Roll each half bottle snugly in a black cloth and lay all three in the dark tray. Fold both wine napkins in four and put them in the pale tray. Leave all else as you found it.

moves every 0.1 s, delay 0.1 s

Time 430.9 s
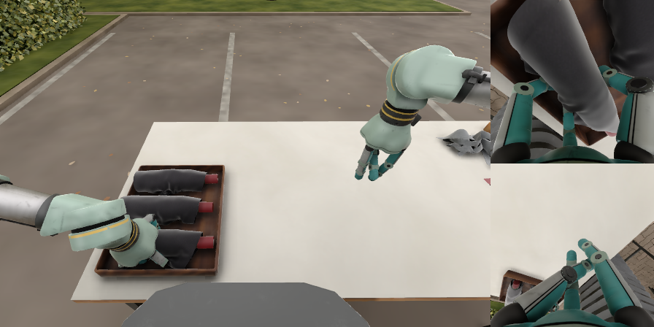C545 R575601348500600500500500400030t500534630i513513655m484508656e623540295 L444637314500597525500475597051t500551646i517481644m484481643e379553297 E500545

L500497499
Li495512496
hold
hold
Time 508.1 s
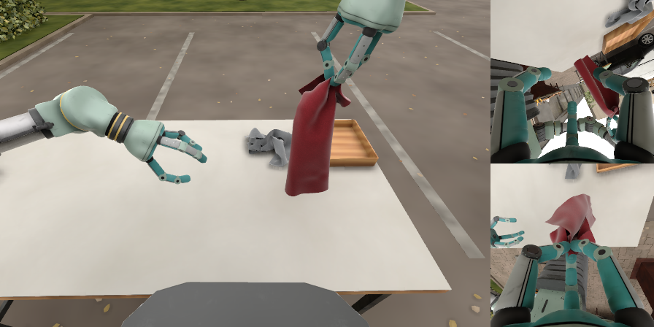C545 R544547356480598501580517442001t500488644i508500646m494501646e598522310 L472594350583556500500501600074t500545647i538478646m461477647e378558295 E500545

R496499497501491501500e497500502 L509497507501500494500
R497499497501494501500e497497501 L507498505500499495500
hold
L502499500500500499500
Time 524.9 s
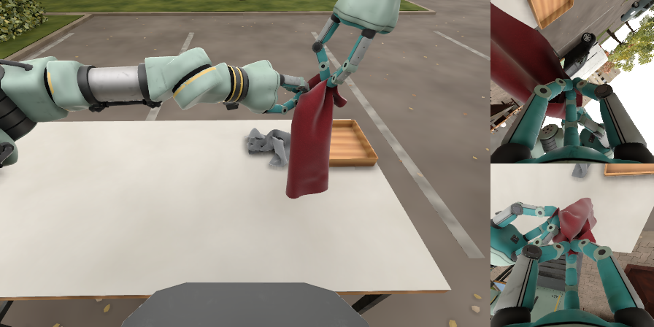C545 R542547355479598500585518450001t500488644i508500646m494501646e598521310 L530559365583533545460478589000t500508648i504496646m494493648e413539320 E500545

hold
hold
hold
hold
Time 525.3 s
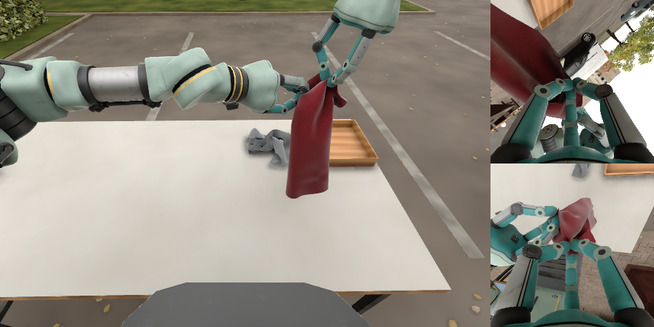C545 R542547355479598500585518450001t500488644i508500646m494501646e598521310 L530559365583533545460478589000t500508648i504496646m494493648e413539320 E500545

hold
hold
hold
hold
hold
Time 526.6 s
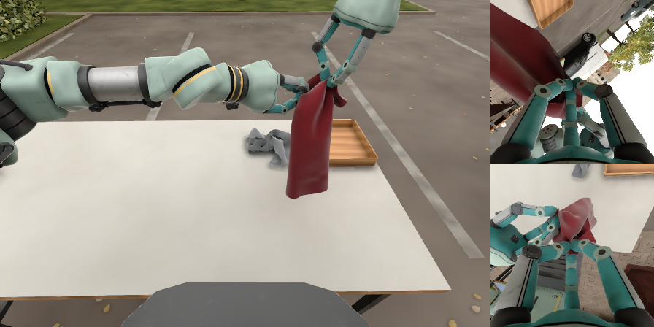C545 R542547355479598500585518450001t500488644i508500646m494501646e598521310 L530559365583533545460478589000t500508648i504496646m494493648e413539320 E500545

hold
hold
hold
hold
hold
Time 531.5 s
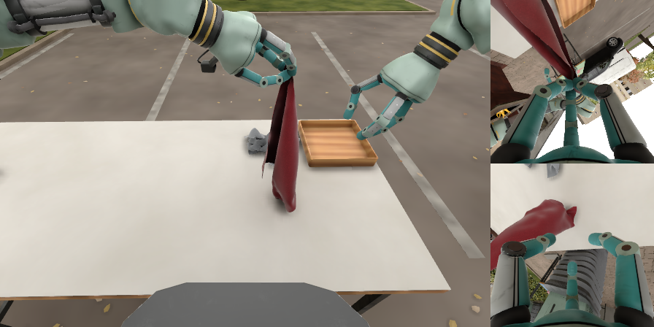C545 R564574353455590499552524418058t500463647i532518647m468519647e623548296 L519543358581554524480487597000t500508648i504497646m494493648e409517311 E500545

R501516499492507515500 L493487494497503504500
R501516499492507515500 L494487494497503503500
R501516499492506516500 L494488495497503503500
R500515499492506516500 L493488495498503503500
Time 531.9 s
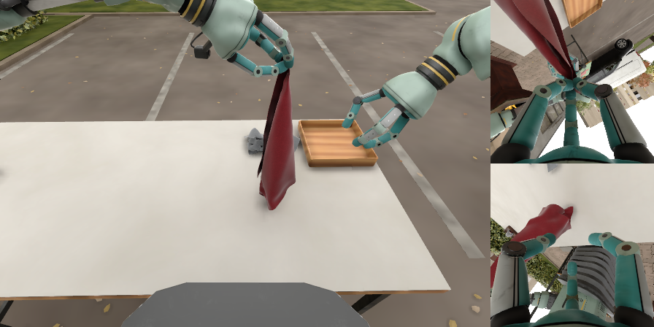C545 R565580353439579495539524411058t500463647i532518647m468519647e626556293 L517539356579559518485490598000t500508648i504497646m494493648e410515311 E500545

R500515499491506516500 L493488495498503503500
R500514499491507516500 L493488495498503503500
R500514499491507515500 L494489495497503503500
R500513499492507515500 L494489496497503503500
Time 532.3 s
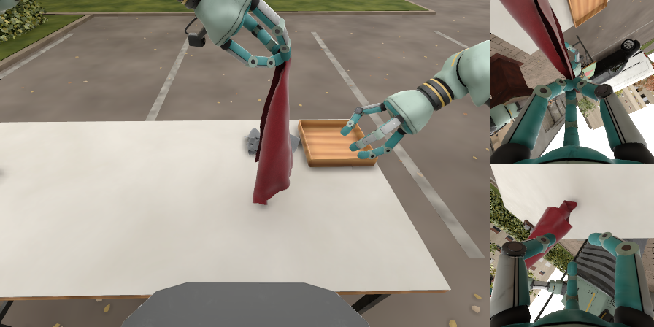C545 R564586353424565492527520406058t500463647i532518647m468519647e627563290 L515535354577562513489492599000t500508648i504497646m494493648e411513310 E500545

R499512498492506515500e496533496 L495490496497503503500
R499511498492506516500e491543498 L495490496498503503500
R499511498492506516500e487550497 L496492496498503504500
R500509499491507516500e484548497 L496492497498503504500
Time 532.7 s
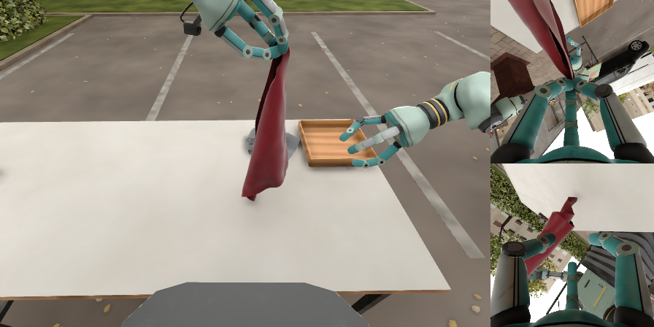C545 R564590353412548493516515402058t500463647i532518647m468519647e625577288 L514532353575566508493495600000t500508648i504497646m494493648e413511310 E500545

R499508498491507516500e482547497 L496494498497503503500
R500507498491507515500e480543497 L496494498497503503500
R499505498493506514500e481537497 L496496498497503503500
R500503498494505512500e483529498 L497496498
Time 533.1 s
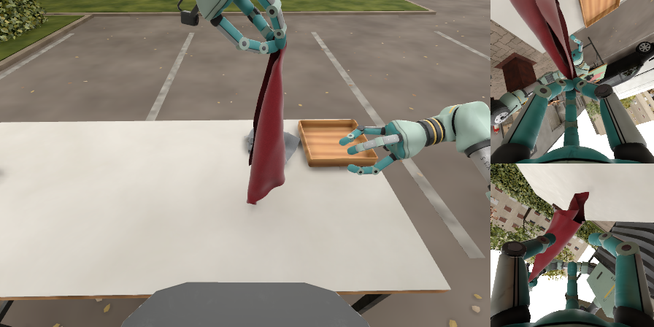C545 R564593353404529497505506400058t500463647i532518647m468519647e620593285 L513530353572569503497499600000t500508648i504497646m494493648e416509310 E500545

R499502498495503509500 L498497498499502502500
R499500498496502506500e489514501
R498499499498501504500 L499498498499501501500
hold
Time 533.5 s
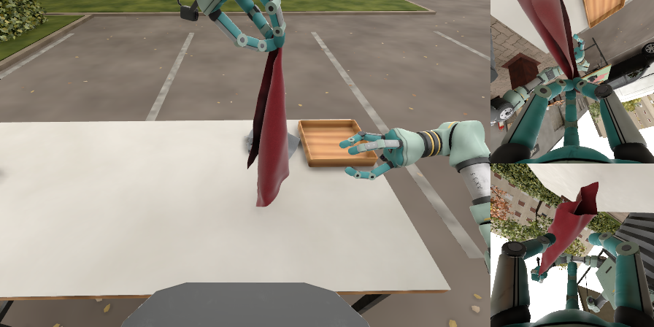C545 R564593353402518500500500400058t500463647i532518647m468519647e616599284 L512529353570571500499500600000t500508648i504497646m494493649e417508310 E500545

hold
hold
hold
hold
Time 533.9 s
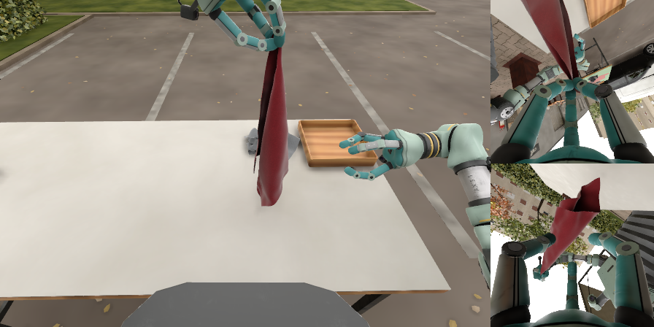C545 R564593353401517500500500400058t500463647i532518647m468519647e616599284 L512529353570571500500501600000t500508648i504497646m494493649e418508310 E500545

hold
hold
hold
R498497499
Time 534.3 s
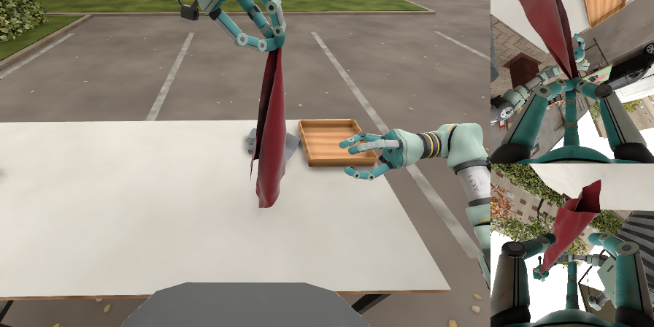C545 R564593353401517500500500400058t500463647i532518647m468519647e616599284 L512529353570571500500501600000t500508648i504497646m494493649e418508310 E500545

hold
hold
hold
hold
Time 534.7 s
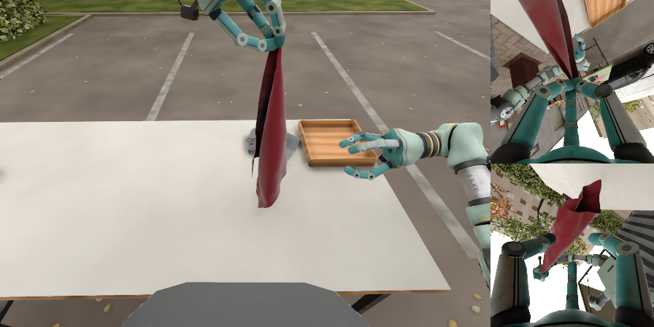C545 R564593353401517500500500400058t500463647i532518647m468519647e616599284 L512529353570571500500501600000t500508648i504497646m494493649e418508310 E500545

hold
hold
hold
hold
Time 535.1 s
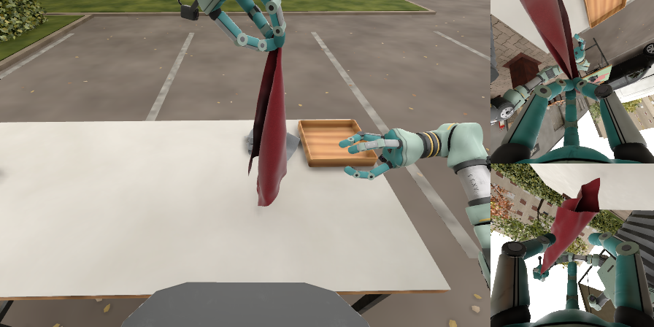C545 R564593353401517500500500400058t500463647i532518647m468519647e616599284 L512529353570571500500501600000t500508648i504497646m494493648e418508310 E500545

hold
hold
hold
hold
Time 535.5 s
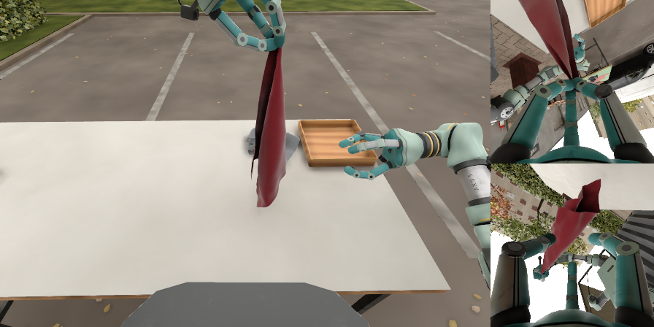C545 R564593353401517500500500400058t500463647i532518647m468519647e616599284 L512529353570571500500501600000t500508648i504497646m494493648e418508310 E500545

hold
hold
hold
hold
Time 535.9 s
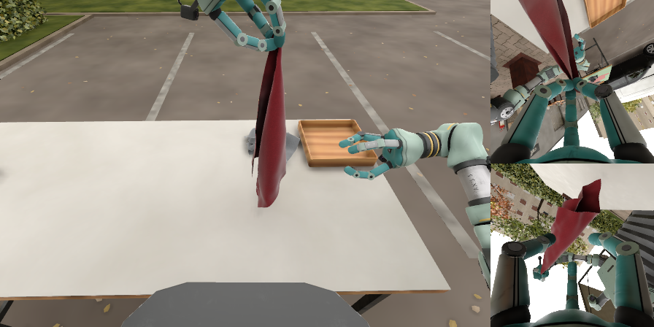C545 R564593353401517500500500400058t500463647i532518647m468519647e616599284 L512529353570571500500501600000t500508648i504497646m494493648e418508310 E500545

hold
hold
hold
hold
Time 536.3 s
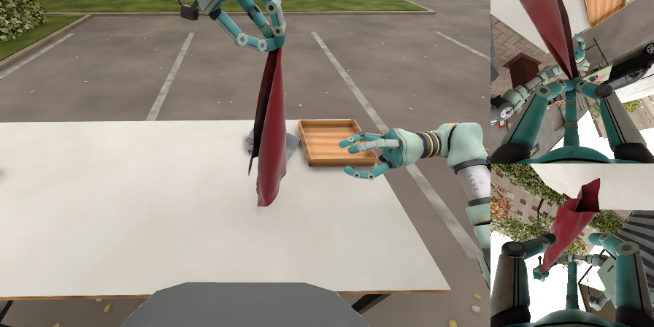C545 R564593353401517500500500400058t500463647i532518647m468519647e616599284 L512529353570571500500501600000t500508648i504497646m494493648e418508310 E500545

hold
hold
hold
hold
hold
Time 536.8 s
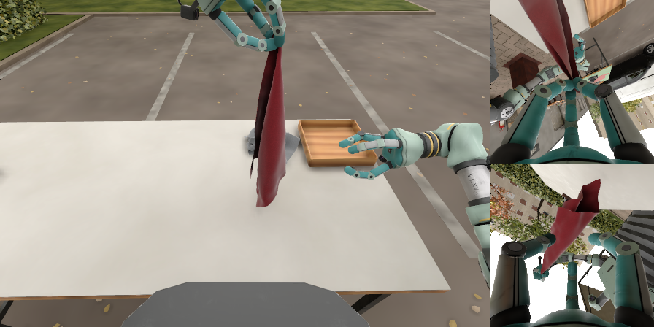C545 R564593353401517500500500400058t500463647i532518647m468519647e616599284 L512529353570571500500501600000t500508648i504497646m494493648e418508310 E500545

hold
hold
hold
hold
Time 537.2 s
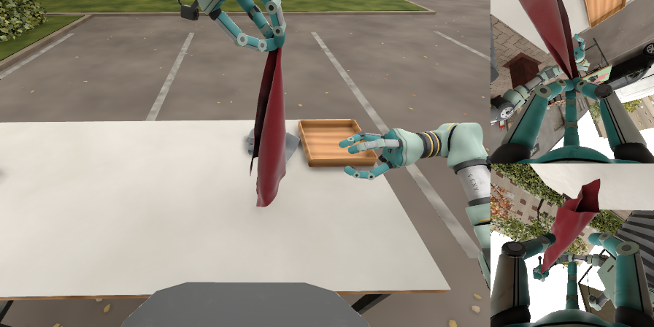C545 R564593353401517500500500400058t500463647i532518647m468519647e616599284 L512529353570571500500501600000t500508648i504497646m494493648e418508310 E500545

hold
hold
hold
hold
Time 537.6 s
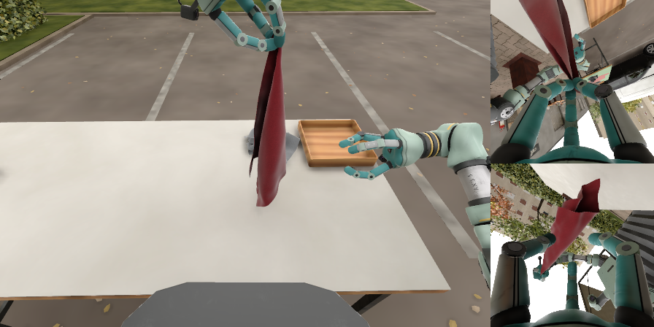C545 R564593353401517500500500400058t500463647i532518647m468519647e616599284 L512529353570571500500501600000t500508648i504497646m494493648e418508310 E500545

hold
hold
hold
hold
hold
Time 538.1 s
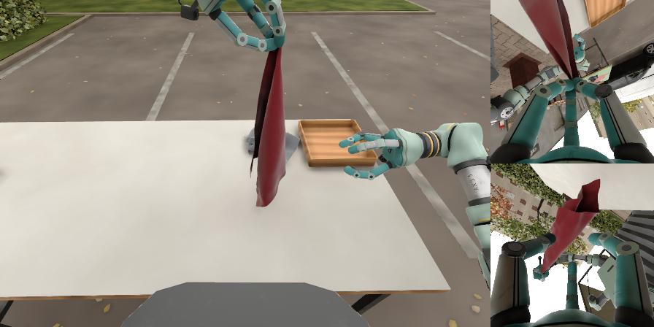C545 R564593353401517500500500400058t500463647i532518647m468519647e616599284 L512529353570571500500501600000t500508648i504497646m494493648e418508310 E500545

hold
hold
hold
hold
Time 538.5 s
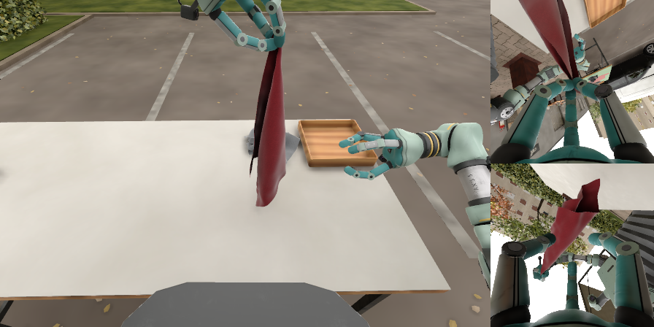C545 R564593353401517500500500400058t500463647i532518647m468519647e616599284 L512529353570571500500501600000t500508648i504497646m494493648e418508310 E500545

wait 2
R499499498t500501500i499499500m501499500 L498499498502502500500
R498499498500501500500t500507499i491495498m508495498 L498499498503504500500
R497500497t500503500i497499500m503498500 L499499498505506500500
R497500497501502500500t500507499i492495498m508496498 L499498499507508500500
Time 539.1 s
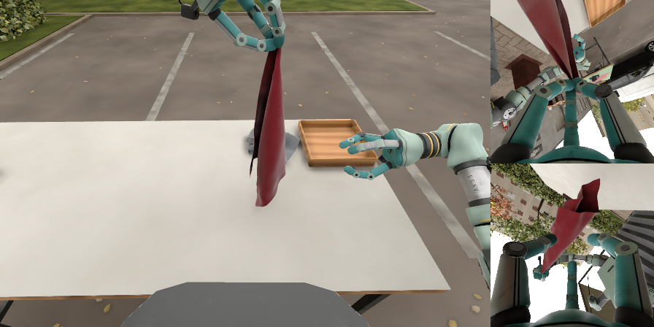C545 R564593353401517500499500400048t500467646i527516646m472516646e616600284 L512529352570571499504497600000t500508648i504497646m494493648e418508311 E500545

R497501497501502500500t500499501i502501501m498501501 L499498499509510501500
R496501497500503501500m498501501 L499498499511512501500
R496500496500503501500 L499498498512514501500
R496501496500503501500t500499500 L498498499512514501500
